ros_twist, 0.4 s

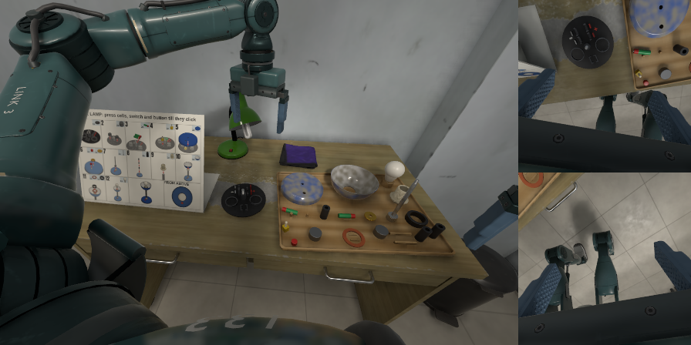R 364 -203 275, 0 0 -100, 0 -100 0, 110. L 502 256 289, 0 0 -100, 0 -100 0, 110. Base. Head 28 40. Camera 104 40 508, 68 36 -64, 47 -88 0

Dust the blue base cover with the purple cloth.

right_twist: {linear: {x: 0.000, y: 0.000, z: 0.000}, angular: {x: 0.00, y: 0.00, z: 0.00}}
right_gripper: {position: 0.110}
left_twist: {linear: {x: 0.000, y: 0.000, z: 0.000}, angular: {x: 0.00, y: 0.00, z: 0.00}}
left_gripper: {position: 0.110}
cmd_vel: {linear: {x: 0.026, y: -0.020}, angular: {z: 0.000}}
head: {pan: 0.00, tilt: 0.00}
